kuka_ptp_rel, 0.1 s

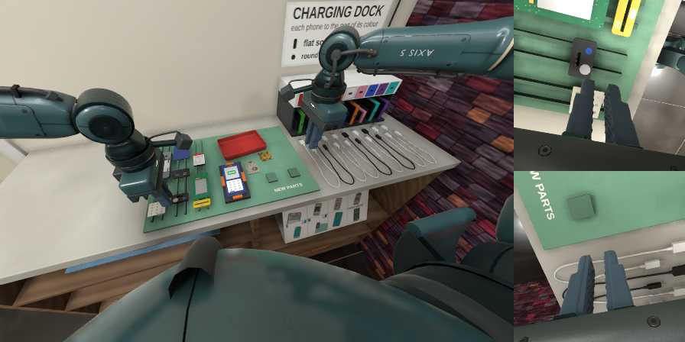R joints 123 55 -118 110 -73 84 -41, 425 -259 107, 1 0 -100, 100 1 1, 12. L joints 118 37 -117 119 106 -71 -14, 376 126 59, 0 -1 -100, -100 -1 0, 12. Torso joints 248. Base. Head -15 47. Camera 106 -20 394, 65 -18 -74, -26 -97 0

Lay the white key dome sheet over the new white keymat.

L: PTP_REL {A1 0.13, A2 1.42, A3 -0.41, A4 1.18, A5 -0.63, A6 -0.07, A7 -0.11}
